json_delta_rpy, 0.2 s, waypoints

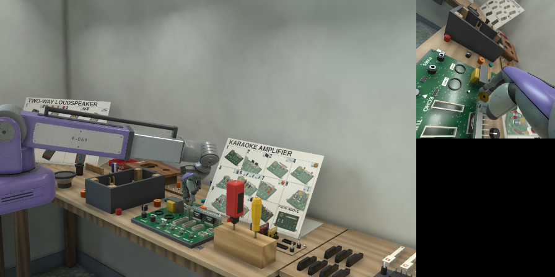R 613 -185 74, -1 0 -100, 33 94 0, 17, tips 14 30 122, 24 61 123, 6 63 123, -8 29 70, -16 30 60. Base. Camera -519 -1331 646, 72 67 -21, 69 -73 3

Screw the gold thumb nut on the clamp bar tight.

{"arm": {"position": {"x": 0.6, "y": 0.6, "z": 0.3}, "rotation": {"roll": -0.4, "pitch": -0.4, "yaw": -28.0}, "grip": 0.02, "thumb": {"thumb_x": 3.0, "thumb_y": 15.4, "thumb_z": -5.6}, "index": {"index_x": -1.5, "index_y": -7.2, "index_z": -1.8}, "middle": {"middle_x": -0.1, "middle_y": -8.3, "middle_z": -3.3}, "ring": {"ring_x": 0.0, "ring_y": -1.0, "ring_z": -4.0}, "little": {"little_x": 0.2, "little_y": 0.0, "little_z": -1.6}}}
